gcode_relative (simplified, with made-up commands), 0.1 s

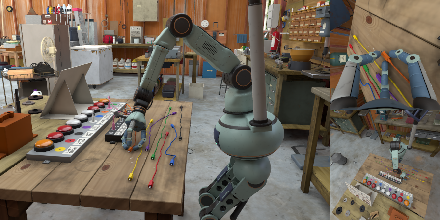R 429 339 19, 8 76 -64, -8 -64 -77, 24, tips 0 -20 147, 18 9 147, -17 9 147. Base. Camera 200 1369 464, 9 -96 -27, -100 -9 1

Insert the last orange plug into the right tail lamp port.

G91 G1 X0.0 Y0.5 Z-2.0 A0.0 B0.0 C0.0 S16.4
M100 (thumb) 0.0 1.2 -0.9
M100 (index) -0.9 -0.7 -0.9
